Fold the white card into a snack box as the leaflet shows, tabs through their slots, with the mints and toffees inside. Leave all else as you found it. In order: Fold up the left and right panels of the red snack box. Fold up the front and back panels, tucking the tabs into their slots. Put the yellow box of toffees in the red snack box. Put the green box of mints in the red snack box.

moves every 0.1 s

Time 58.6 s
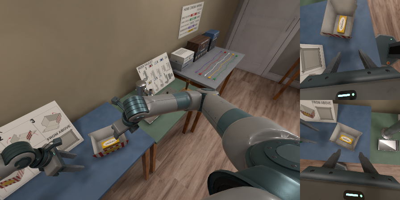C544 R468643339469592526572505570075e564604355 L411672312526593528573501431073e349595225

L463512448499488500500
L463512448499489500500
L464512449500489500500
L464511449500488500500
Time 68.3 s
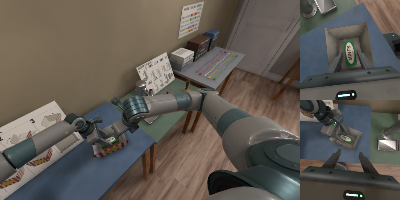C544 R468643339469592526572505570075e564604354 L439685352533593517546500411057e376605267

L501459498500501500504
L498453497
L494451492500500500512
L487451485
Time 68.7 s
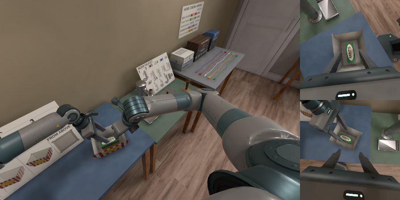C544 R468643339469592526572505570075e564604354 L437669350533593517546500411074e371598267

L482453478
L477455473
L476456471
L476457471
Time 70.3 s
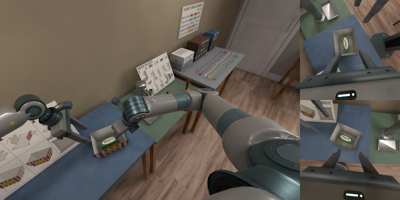C544 R468643339469592526572505570075e564604355 L425644336533593517546500411074e355583253

hold
hold
hold
hold
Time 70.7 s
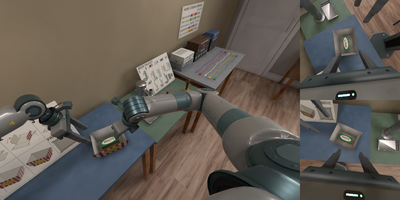C544 R468643339469592526572505570075e564604355 L425644336533593517546500411074e355583253

done
